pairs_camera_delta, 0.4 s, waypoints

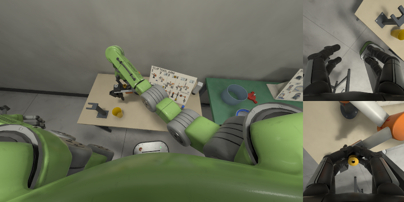R -186 -123 740, -1 45 89, 91 38 -19, 0, tips 18 -8 146, 18 5 146, -18 20 147, -18 -21 146. L -631 147 543, -1 45 89, 85 -46 24, 65, tips 18 40 146, 18 -40 146, -18 -40 146, -18 40 146. Base. Camera 1671, 0 -45 -89

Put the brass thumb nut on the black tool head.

R: position x=+0 y=+0 z=+0 grip=+31 thumb thumb_x=+0 thumb_y=-18 thumb_z=+1 index index_x=+0 index_y=+20 index_z=+1 middle middle_x=+0 middle_y=+6 middle_z=+0 ring ring_x=+0 ring_y=-4 ring_z=+0 | L: position x=+0 y=+0 z=+0 grip=+1 thumb thumb_x=+0 thumb_y=+0 thumb_z=+0 index index_x=+0 index_y=+0 index_z=+0 middle middle_x=+0 middle_y=-1 middle_z=+0 ring ring_x=+0 ring_y=+1 ring_z=+0 | base forward=+0 left=+0 turn_left=+0.0
